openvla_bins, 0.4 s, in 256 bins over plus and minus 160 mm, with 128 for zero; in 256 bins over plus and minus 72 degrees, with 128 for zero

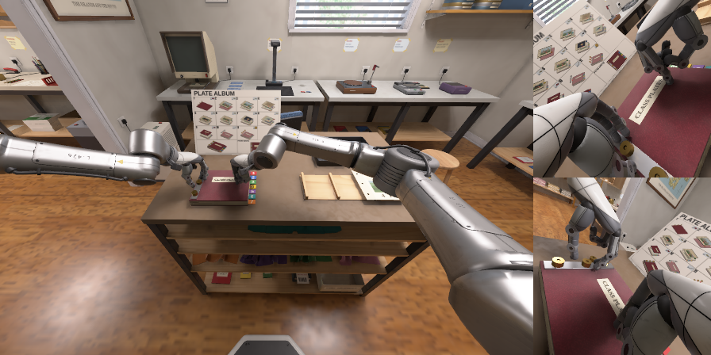R -110 17 689, -18 72 66, -63 -61 49, 0, tips 22 48 87, 18 54 135, 7 47 80, -11 44 72. L -263 10 681, -2 75 66, -44 59 -68, 34, tips 14 -25 134, 26 -76 135, 7 -76 136, -11 -43 70. Base. Head 0 42. Camera 517, 0 -74 -67

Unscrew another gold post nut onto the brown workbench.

128 128 128 128 128 128 0 128 128 128 127 128 129 128 128 128 128 128 128 127 127 128 128 158 155 83 128 128 128 128 128 128 128 128 128 128 128 129 128 128 128 128 128
